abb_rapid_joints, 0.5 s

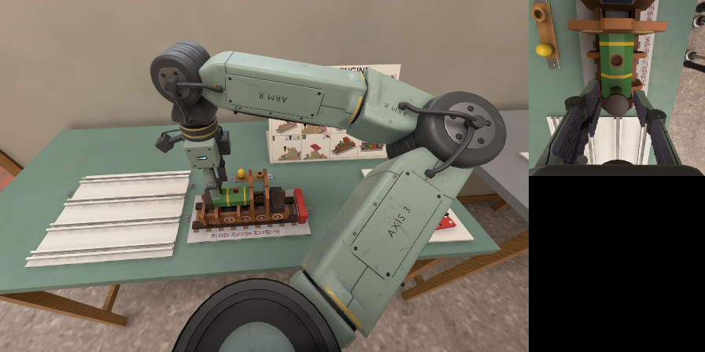R joints 56 110 -66 127 -59 96 -13, 546 79 136, -1 -1 -100, -100 0 1, 42. Torso joints 617. Base. Head -5 48. Camera 235 -7 499, 67 -6 -74, -8 -100 0
MoveAbsJ [56.3,110.0,-65.5,127.3,-59.0,96.4,-12.9], vmax, fine, tool0;
g_MoveTo 42.3;
Set_torso [617.3];
Set_base [0.0,0.0,0.0];
Set_head [-4.8,47.9];

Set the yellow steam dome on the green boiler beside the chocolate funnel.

MoveAbsJ [56.1,111.7,-62.6,124.2,-56.2,98.9,-13.9], vmax, fine, tool0;
Set_base [-0.1,-0.1,0.0];
